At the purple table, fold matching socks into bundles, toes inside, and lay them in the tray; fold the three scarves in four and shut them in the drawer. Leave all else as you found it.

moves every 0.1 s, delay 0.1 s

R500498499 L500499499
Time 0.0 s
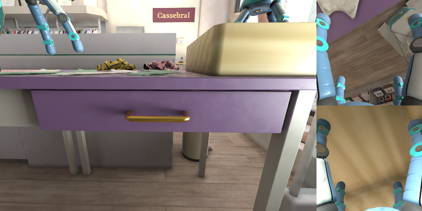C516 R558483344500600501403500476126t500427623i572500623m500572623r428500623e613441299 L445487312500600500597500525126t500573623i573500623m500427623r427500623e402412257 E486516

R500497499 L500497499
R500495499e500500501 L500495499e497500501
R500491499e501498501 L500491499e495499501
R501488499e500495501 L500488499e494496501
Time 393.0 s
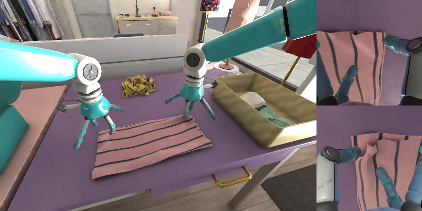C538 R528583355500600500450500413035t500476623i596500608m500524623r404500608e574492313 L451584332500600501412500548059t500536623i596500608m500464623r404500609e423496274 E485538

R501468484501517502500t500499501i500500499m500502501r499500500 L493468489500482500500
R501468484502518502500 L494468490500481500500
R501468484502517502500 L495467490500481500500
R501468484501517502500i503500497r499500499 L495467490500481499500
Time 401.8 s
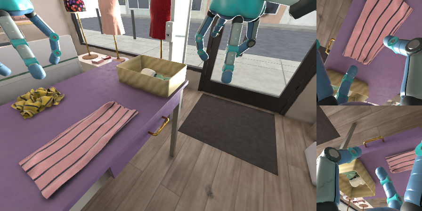C538 R529521326496598517401493515035t500476623i594500611m500524623r404500608e602452310 L439521313500600500430500428058t500536623i596500608m500464623r404500609e386457265 E485538

hold
hold
hold
hold
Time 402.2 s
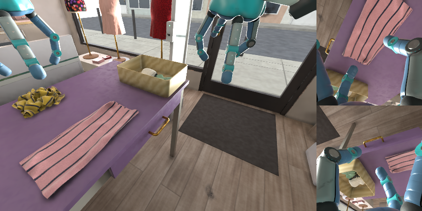C538 R529521326496598517401493515035t500476623i594500611m500524623r404500608e602452309 L439521313500600500430500428058t500536623i596500608m500464623r404500609e386457265 E485538

B500500500
R500502499e501507500 L500502499e499507500
R501506498e502517500 L501507498e499518500
R500512498e502525501 L500512499e498527500
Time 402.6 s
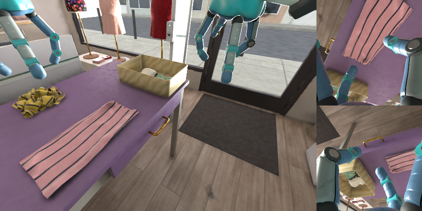C538 R529521326496598517401493515035t500476623i594500611m500524623r404500608e602453309 L439521313500600500430500428058t500536623i596500608m500464623r404500609e386457265 E485538

R500518500e501528501 L500517500e499530500
R500523500e501531501 L500523500e499533500
R500521499e501529501 L500522498e500531501
R500515499e501523500 L501515499e500523500
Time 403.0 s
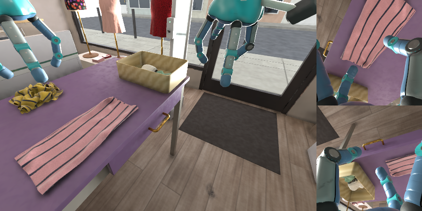C538 R529523326496598517401493515035t500476623i594500611m500524623r404500608e603459310 L439523313500600500430500428058t500536623i596500608m500464623r404500609e385464265 E485538

R500516499e501524500 L500516499e499522500
R501520499e501527500 L500519499e499526500
R500521499e501528500 L500521499e499528500
R500521499e500528501 L501521499e500529501
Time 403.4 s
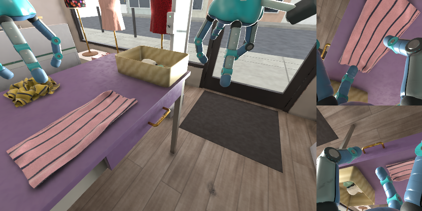C538 R529522326496598517401493515035t500476623i594500611m500524623r404500608e603461310 L439522313500600500430500428058t500536623i596500608m500464623r404500609e385466265 E485538

R500520499e500528501 L500521499e500529501
R500520499e500528501 L500521499e499529500
R500521499e500528501 L501521499e500529501
R500521499e501528501 L500520499e500528501
